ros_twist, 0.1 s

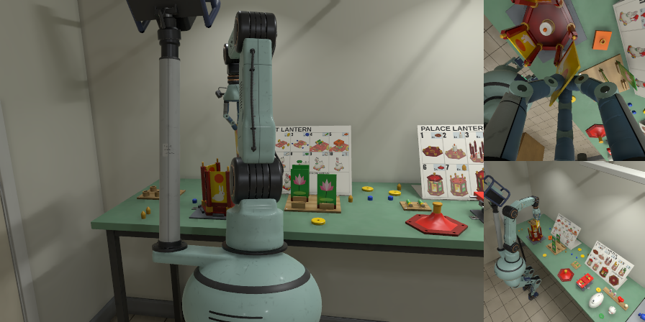R 368 146 1110, -1 0 -100, 53 -85 -1, 0, tips 0 -9 147, 5 5 145, -6 4 146. Base. Camera -925 -195 1274, 95 24 -21, 24 -97 -4

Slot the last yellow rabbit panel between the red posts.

twist: {linear: {x: 0.000, y: 0.006, z: -0.013}, angular: {x: 0.00, y: 0.00, z: 0.00}}
gripper: {position: 0.002}
thumb: {thumb_x: 0.000, thumb_y: 0.000, thumb_z: 0.000}
index: {index_x: 0.000, index_y: 0.000, index_z: 0.000}
middle: {middle_x: 0.000, middle_y: 0.000, middle_z: 0.000}
cmd_vel: {linear: {x: 0.000, y: 0.000}, angular: {z: 0.00}}
